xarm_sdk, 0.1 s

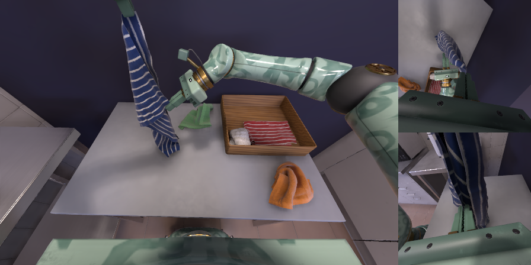R 488 97 1049, -22 80 -56, 97 26 -1, 2. L 489 135 1288, 40 -3 -92, 91 15 39, 1. Base. Head 0 52. Camera 153 0 1337, 62 0 -79, 0 -100 0
right.set_servo_cartesian([487.5, 96.7, 1049.1, -178.7, -55.7, 103.8])
right.set_gripper_position(15)
left.set_servo_cartesian([489.0, 135.5, 1288.2, 156.9, 5.0, 97.0])
left.set_gripper_position(11)
base.move(0.0, 0.0, 0.0)
head.move(0.0, 52.0)

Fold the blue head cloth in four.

right.set_servo_cartesian([487.6, 96.6, 1049.0, -178.8, -55.7, 103.9])
right.set_gripper_position(43)
left.set_servo_cartesian([488.9, 135.4, 1288.3, 156.9, 5.0, 96.9])
left.set_gripper_position(0)
base.move(0.0, -0.1, 0.0)
head.move(0.1, 52.0)
